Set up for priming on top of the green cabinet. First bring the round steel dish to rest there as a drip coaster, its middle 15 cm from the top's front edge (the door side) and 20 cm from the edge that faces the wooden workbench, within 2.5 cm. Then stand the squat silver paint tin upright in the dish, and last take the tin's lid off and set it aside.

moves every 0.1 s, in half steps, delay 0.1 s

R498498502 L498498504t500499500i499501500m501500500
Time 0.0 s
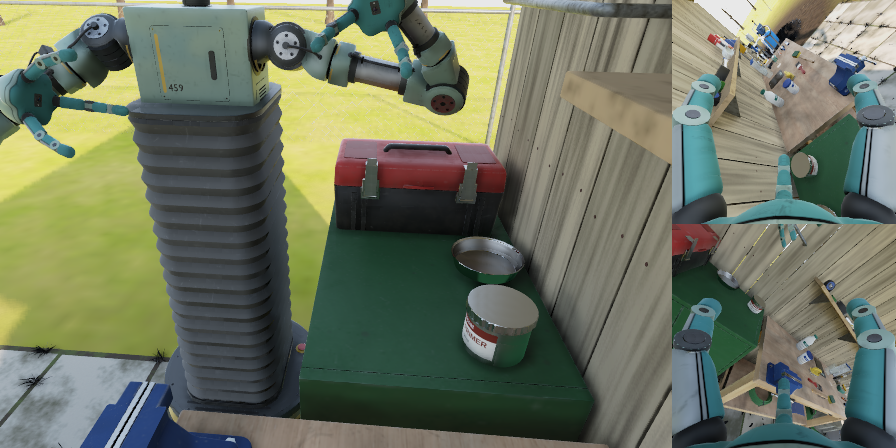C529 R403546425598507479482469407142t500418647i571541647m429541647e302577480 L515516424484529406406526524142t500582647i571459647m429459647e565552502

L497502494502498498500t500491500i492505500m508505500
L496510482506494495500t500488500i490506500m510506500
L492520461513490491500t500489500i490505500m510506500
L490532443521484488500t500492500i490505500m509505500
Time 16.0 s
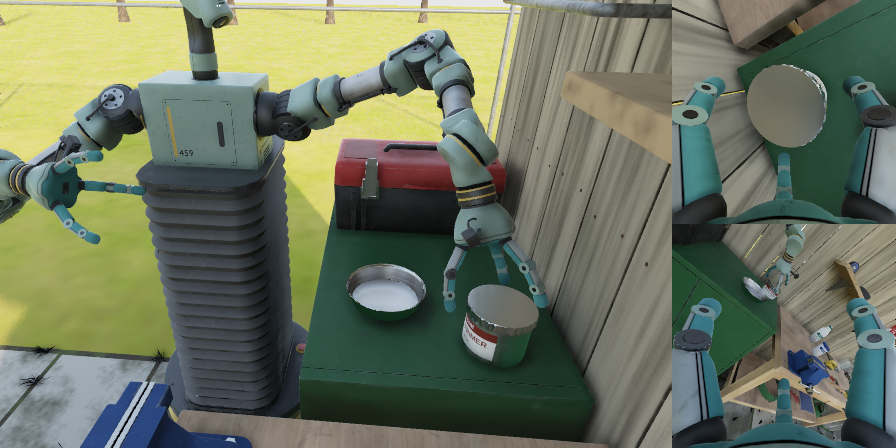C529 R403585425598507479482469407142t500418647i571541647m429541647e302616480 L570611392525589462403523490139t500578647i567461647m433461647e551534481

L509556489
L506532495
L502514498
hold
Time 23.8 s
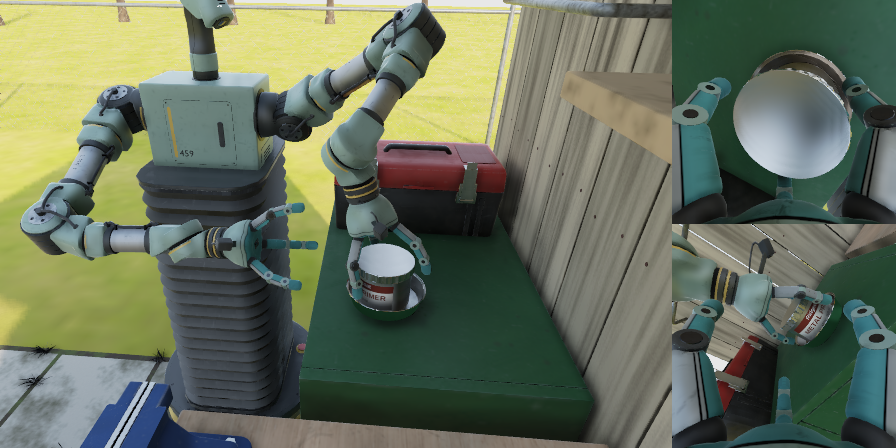C529 R488609424598493483507600499142t500421647i568539647m432539647e360611443 L529618417533593485425516436133t500577646i563465647m436464647e540522475

R544500495 L498466498509486531500
R568502493 L498462498512484537500
R583504489 L496462498512482537500
R591502488 L496462498512484535500
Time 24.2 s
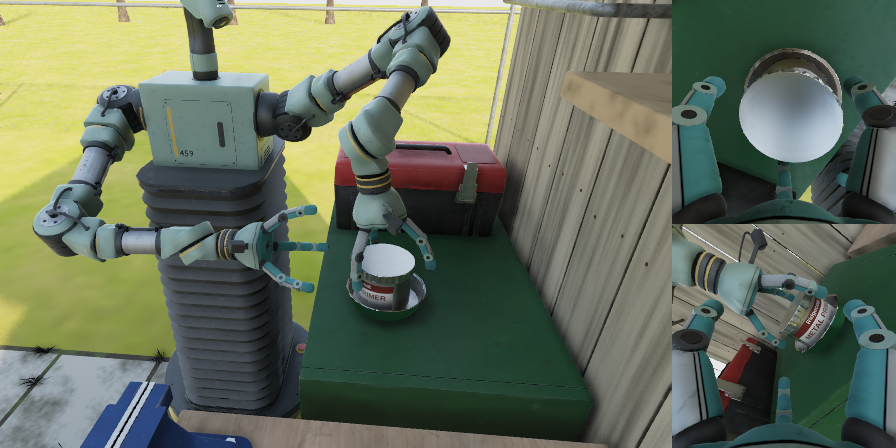C529 R496610422598493483507600499142t500421647i568539647m432539647e366612443 L528613417517598494429508431140t500578646i567461647m432461647e543523478

R593502486500500500500 L496468500509486529500
R593504486 L496476500506490521500
R593504486 L496484502503494514500
R591504488
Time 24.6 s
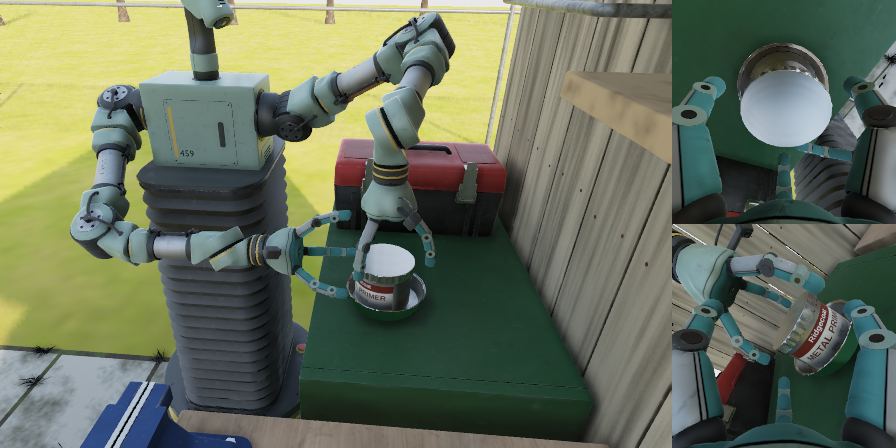C529 R509611420598493484507600499142t500421647i568539647m432539647e382615446 L527609416503600499433501426140t500578646i567461647m432461647e546526481

R577502490
R560500494
R536500496 L498496502
R516498500500500500500
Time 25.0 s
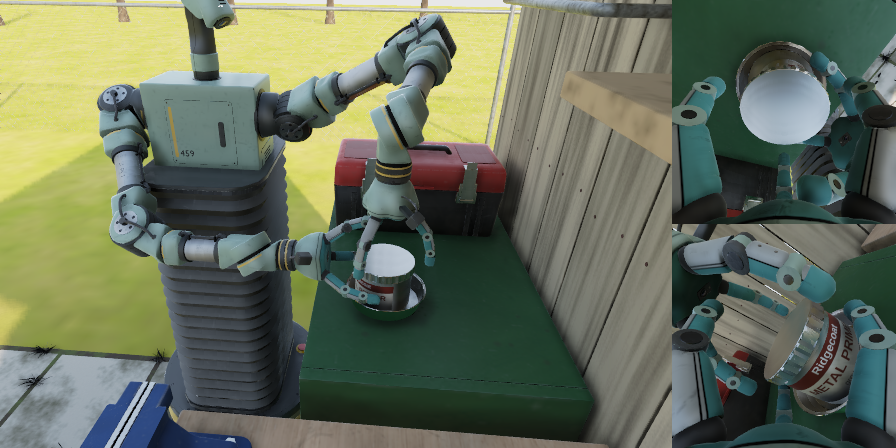C529 R524612417598493484507600499142t500421647i568539647m432539647e398618452 L527608416500600500434500425140t500578646i567461647m432461647e547526481

R504498502
hold
hold
hold
R496494502t500508500i493496500m507496500 L498510502t500491500i493505500m507504500
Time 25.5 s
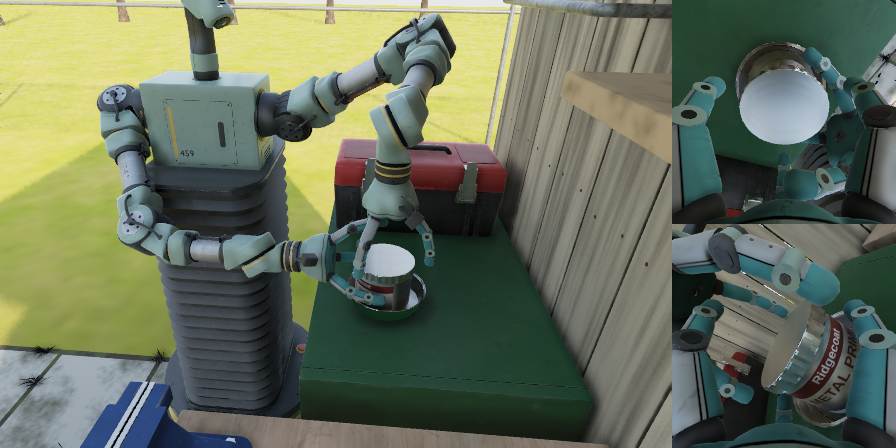C529 R525612417598493484507600499142t500421647i568539647m432539647e402618454 L527608416500600500434500425140t500578646i567461647m432461647e547526481

Rt500512500i490494500m510494500 L498522502t500487500i490506500m510506500
Rt500511499i491495499m509495499 L496522504i490506500m510505500
Rt500508499i491495499m509495499 Lt500493500i490506500m509505500
Rt500505500i491494500m505497500 Lt500496500i490506500m509505500
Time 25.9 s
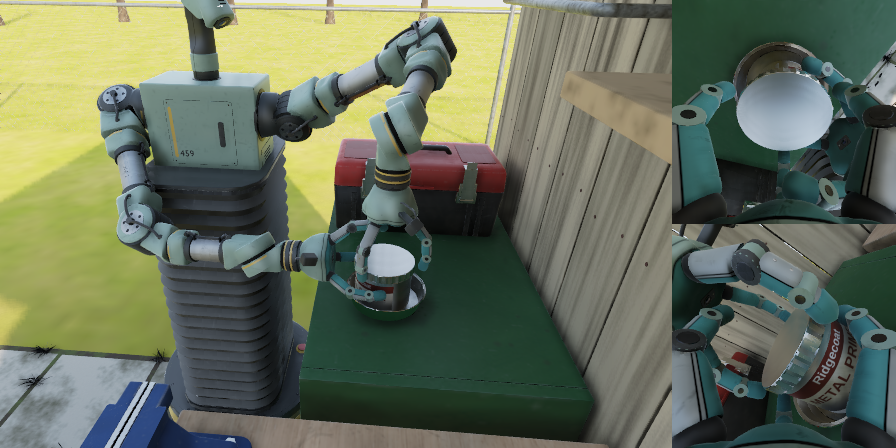C529 R525612417598493484507600499119t500433647i558534647m441534647e401618453 L527612416500600500434500425116t500566646i557467647m442467647e547528480

Rt500504500i496498500m498501500 Lt500496500i490506500m509506500
Rt500505500i500501500 Lt500495500i500499500m499500500
Rt500507500 Lt500497501i491504500m508504500
Rt500500501i492495501m509495501 Lt500481500i470517495m531517496
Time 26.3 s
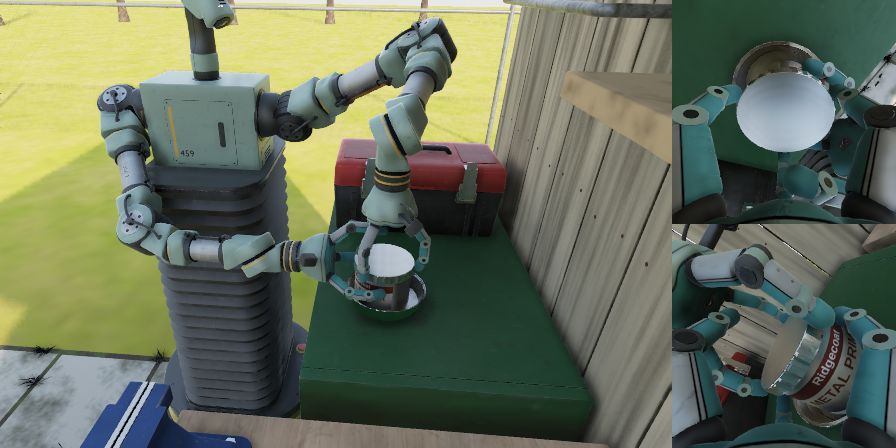C529 R525612417598493484507600499114t500439647i556533646m440534646e401618453 L527612417500600500434500425106t500562646i552470647m446469647e547528480

Rt500512501i474485499m527485500 L498496502t500465496i451529484m550529485
Rt500527498i455474492m546474493 Lt500459493i447531479m555531480
Rt500538493i444469482m557469484 Lt500459493i447529480
R496490504500500500500m556472483 Li448528480
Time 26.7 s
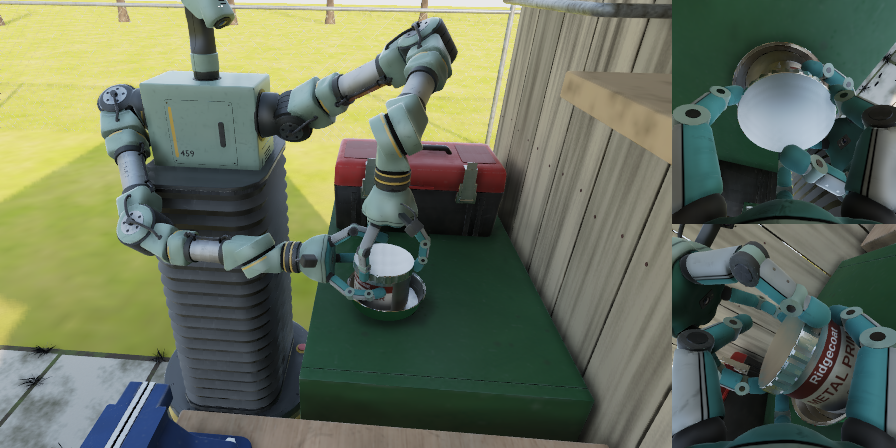C529 R525613417598493484507600499099t500452647i555527647m444528647e401618453 L527612416500600500434500425102t500561647i549473646m448471647e547528480

Rt500512496i444476481
Rt500469504i493506500m509506499
Ri493508500m509507500
R498488504t500472503i491508500m511507499
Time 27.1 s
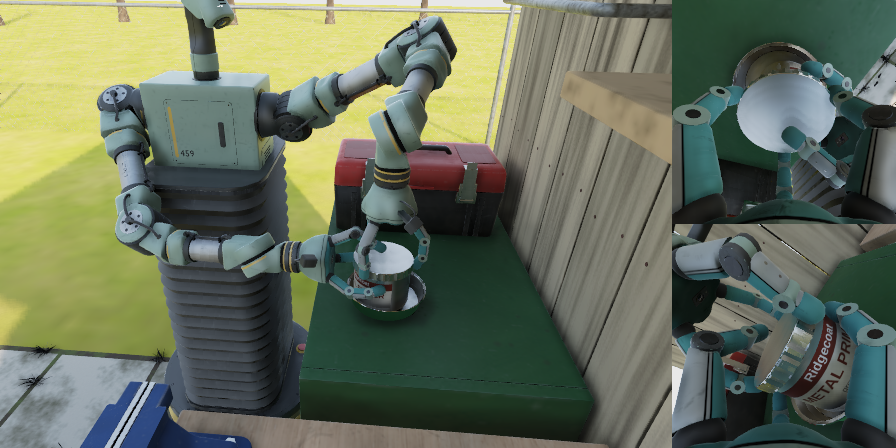C529 R525612417598494484506600499091t500462645i556524646m444526647e401618453 L527611416500600500434500425101t500560647i549473646m448471647e547527480

Ri488503500m513501499
Ri486500500m514498500
Ri485498500m516496500
Ri483497500m517494500
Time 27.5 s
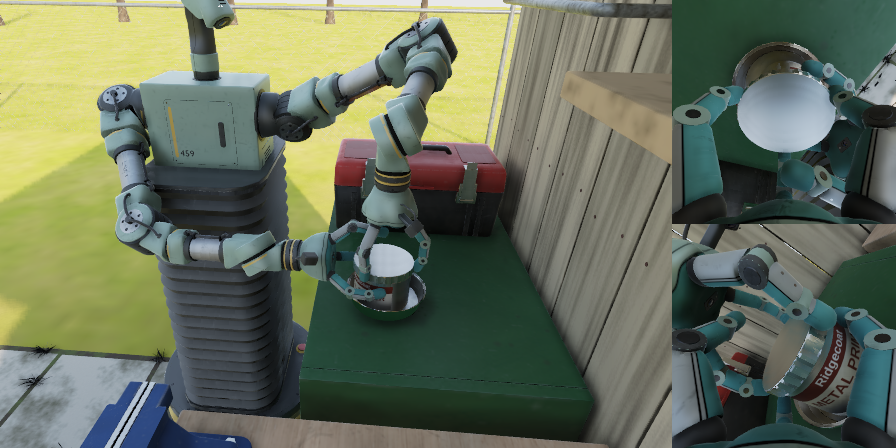C529 R525612417598493484507600499108t500444646i556532645m444533645e401617453 L527612416500600500434500425101t500560647i549473646m448471647e547528480

Ri482496500m519493500
Ri481495500m521493500 L498496502
Ri480495500m522492500
R496498502i478494500m524491500 L498494502i447527480
R494500503i477494500m525491500 L498492502
R494502503i476493500m527490500 L498488502
R494504505i475493500m528491499 L498482504
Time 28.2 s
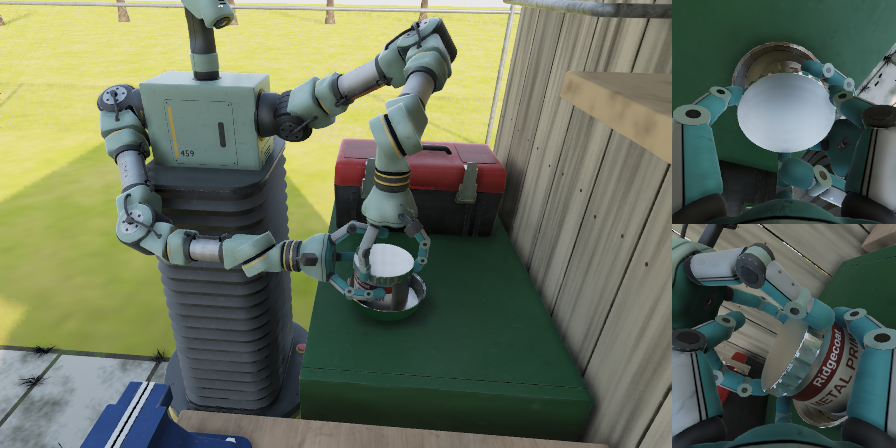C529 R525612417598493484507600499107t500444646i555531645m444531645e401618453 L527612416500600500434500425101t500560647i549472646m448471647e547528480

R494508505i473494500m530491499 L498478504
R492508505i472495499m531492498 L498472504
R492510503i472496499m531493498 L498468502
Ri472497499m534497498 L498466500
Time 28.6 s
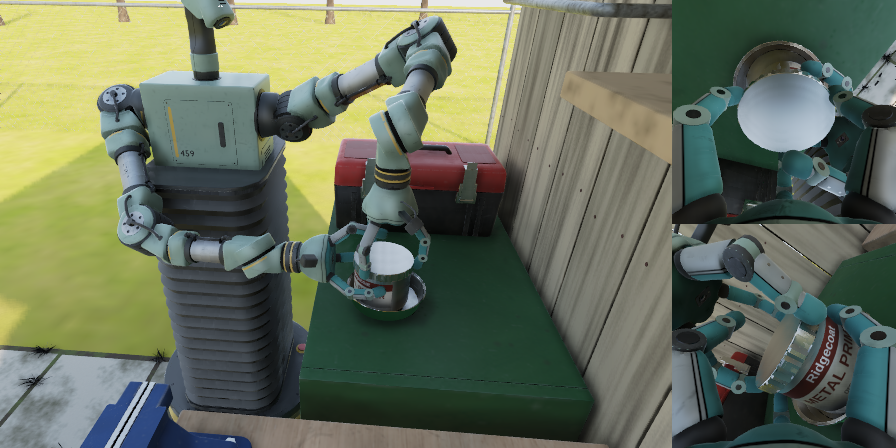C529 R525613417598493484507600499102t500444646i555524646m444524646e401619454 L527610417500600500434500425101t500560647i549472647m448471647e547527480

Ri470500498m535499497 L498464500
Ri469503498m536502497 L498464500
R496494504i467500498m535499496 L498474504
R498488502i466501498m536499496
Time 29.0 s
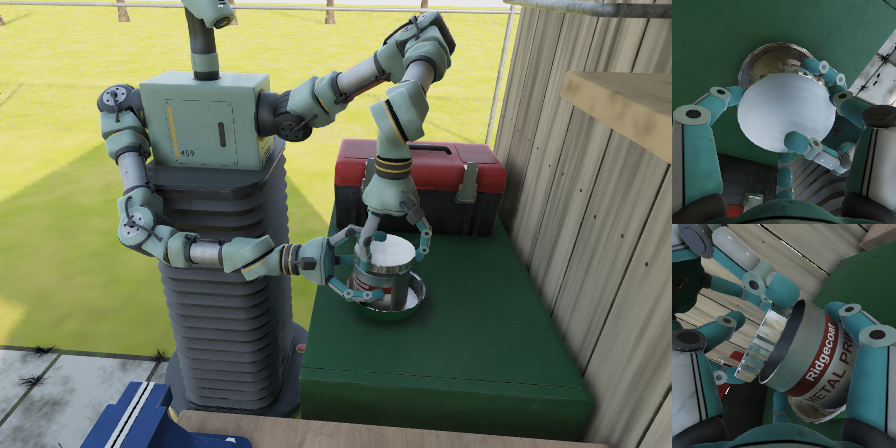C529 R525614417598493484507600499102t500444646i556523646m445524647e401620454 L527606416500600500434500425101t500560647i549472646m448471647e546525481

R500484502i464501497m535497496
Ri463500496m536497495
Ri462499496m538497495
Ri460499495m540497494
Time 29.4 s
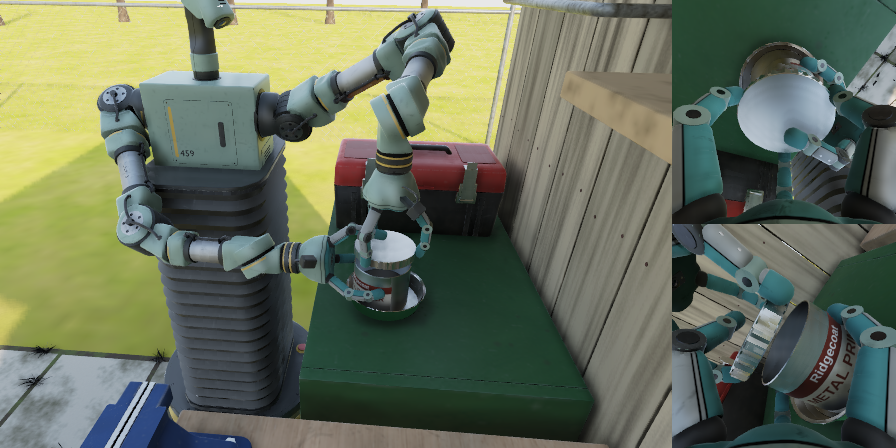C529 R525613417598493484506600499104t500444646i556527646m445528646e401619453 L527604416500600500434500425101t500560647i549472646m448471647e546524482

Ri459499494m541496494 L496496504
Ri457498494m542495494
Ri456497493m543494493 Lm555529480
Ri454497493m543493493
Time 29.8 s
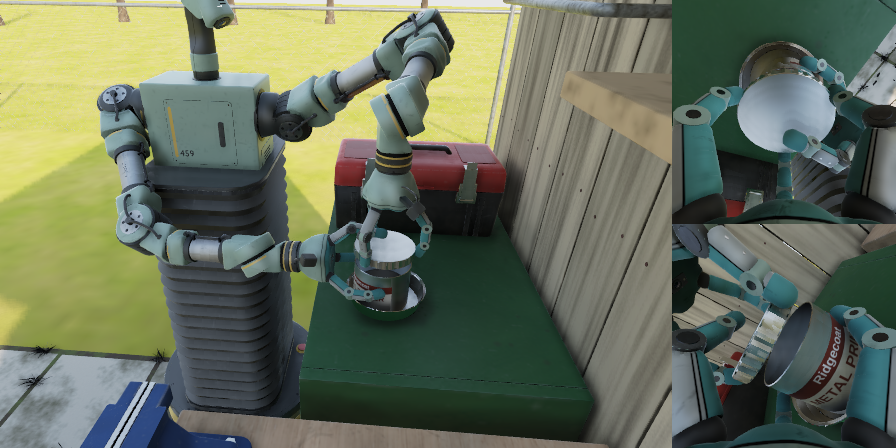C529 R525613417598493484507600499105t500444646i556530646m446530646e401618453 L527604416500600500434500425101t500560647i549472646m448471647e546524482

Rt500491501i461501497m537498497
R498492504t500482501i467507501m530503502
R498490504t500479500i475513505m522509506
R498488504t500486500i478513506m519509507
R500488502t500490499i481511504m517508505
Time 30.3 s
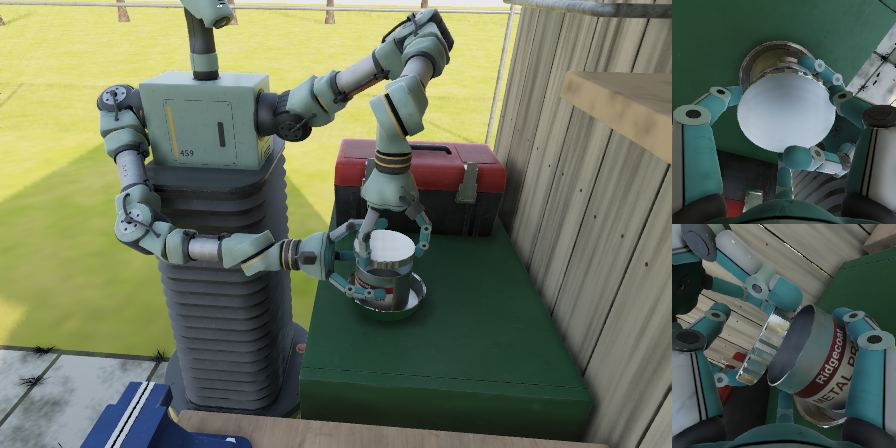C529 R525611417598493484507600499120t500427647i556535648m444535648e401618453 L527604416500600500434500425101t500560647i549472646m448470647e546524482

R500488502i483510502m515507503
R500488502i486509500m512504501
R498488502i489506500m510502501
R498488502i491504500m507500501
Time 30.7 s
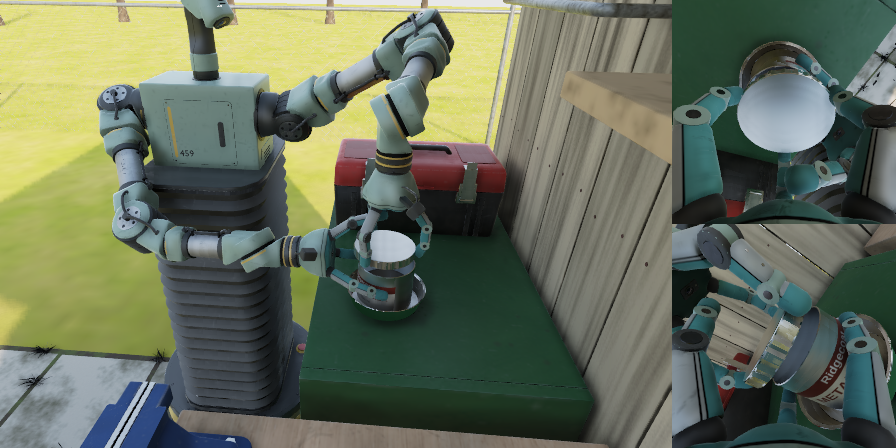C529 R525610417598493484507600499136t500417646i556547650m442545651e401615451 L527604416500600500434500425101t500560647i549472646m448470647e546524482

R498488504t500501500i494503500m505499500
R496488504i496501500m503498500
R496490504i499500500m502497500
Ri501498499m499497500
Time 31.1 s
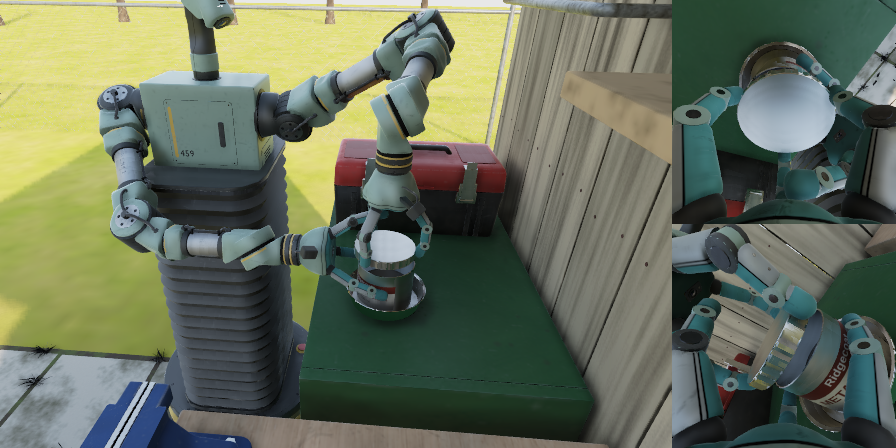C529 R525609417598493484506600499139t500418646i557550649m441547649e400614450 L527604416500600500434500425101t500560647i549472646m448470647e546524482

Ri503497499m497497499
Ri505496499m496498499
Ri508497498m492498498
Ri510495498m491498498
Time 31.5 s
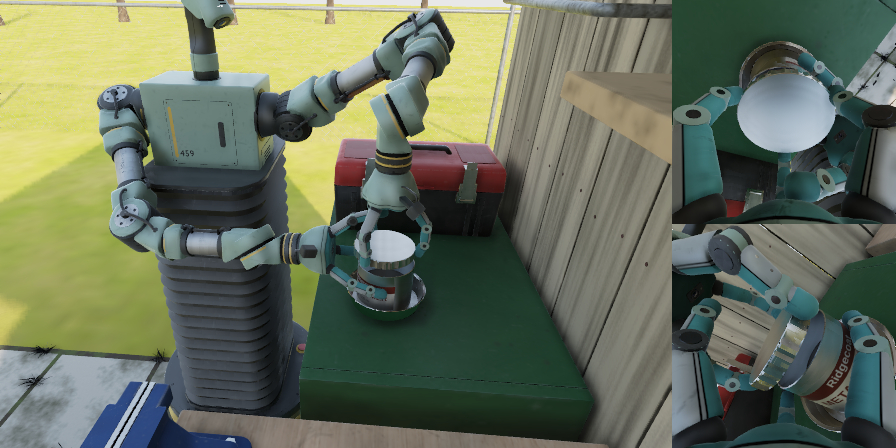C529 R525608417598493484507600499138t500418646i559547648m439543649e400614450 L527604416500600500434500425101t500560647i549472646m448470647e546524482

Ri509495499m492498498 Li447526480m556529480
hold
R496496502
hold
hold
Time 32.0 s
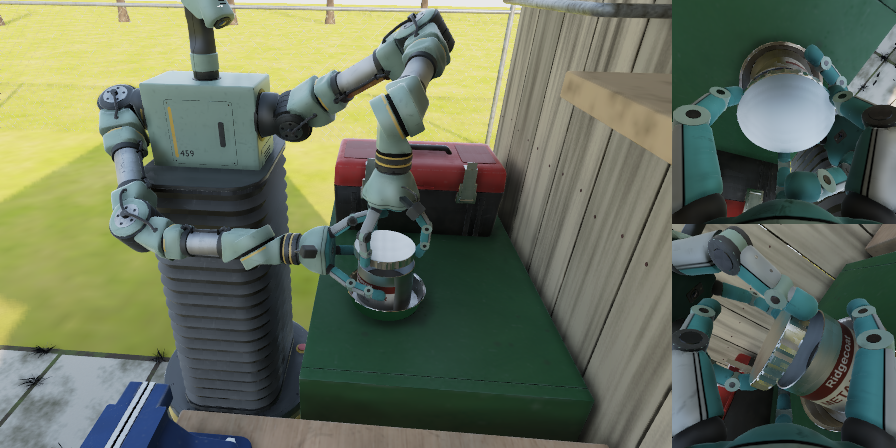C529 R525608417598493484507600499142t500418646i571541647m429541647e400614450 L527604416500600500434500425101t500560647i549472646m448470647e546524482

R479498506 L518496502
R457498509 L540494500
R423498514 L574492498
R397498519 L598490496
R378500521 L616490496
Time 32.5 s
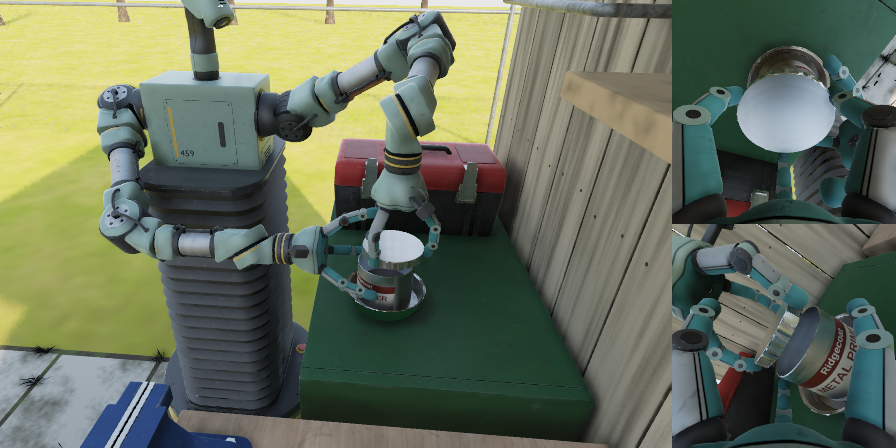C529 R520609417598493483507600499142t500418646i571541647m429541647e394613448 L532604416500600500434500425101t500560647i549472646m448470647e547525483

R370504524 L624492495
R370508524e373512494 L624502497
R378512523 L618520495
R398512521 L600546497
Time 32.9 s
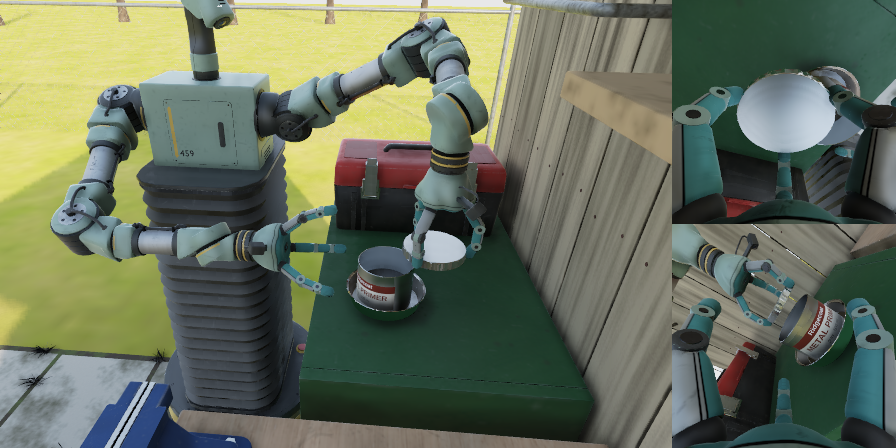C529 R500610421598494483506600499142t500418646i571541647m429541647e373611443 L551603414499600500434500425101t500560647i549472646m448470647e550529484

R421510516 L578570498
R453504511 L552588500t499461493
R477502507 L534596502
L522598502e516562478
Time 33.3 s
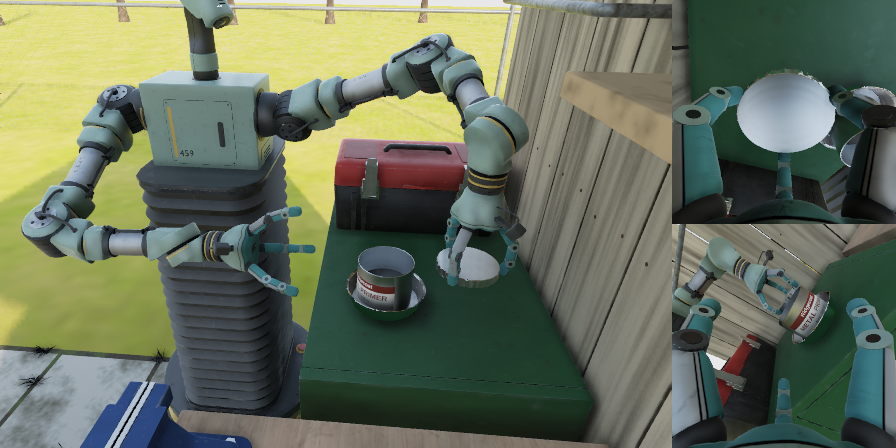C529 R486612423598493483506600499142t500418646i571541647m429541647e358614445 L566613413500600500434500425101t500560647i549472646m448470647e552536481

L516594502
L508578503
L504558504
L500532504
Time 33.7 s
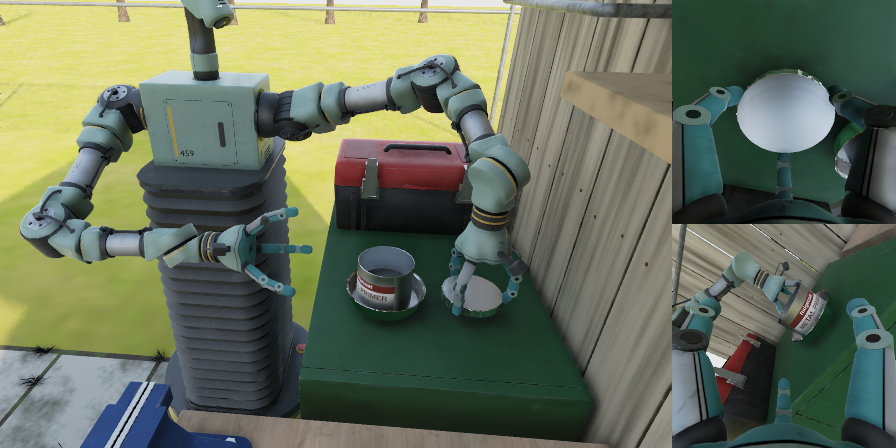C529 R485612423598493484507600499142t500418646i571541647m429541647e358614445 L569629413500600500434500425101t500560647i549472646m448470647e555545478

hold
L496502502
L496498502
hold
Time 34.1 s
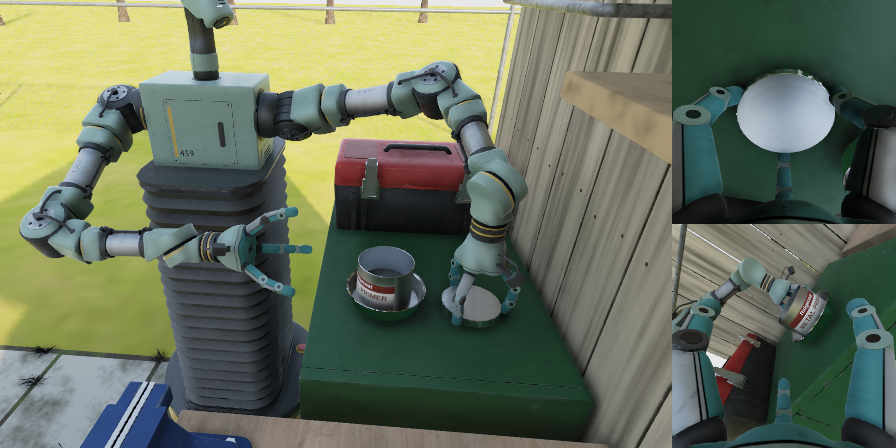C529 R485612423598493484507600499142t500418646i571541647m429541647e358615445 L570633413500600500434500425101t500560647i549472646m448470647e555547478

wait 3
L496494504
Lt499462494
L496494504
hold
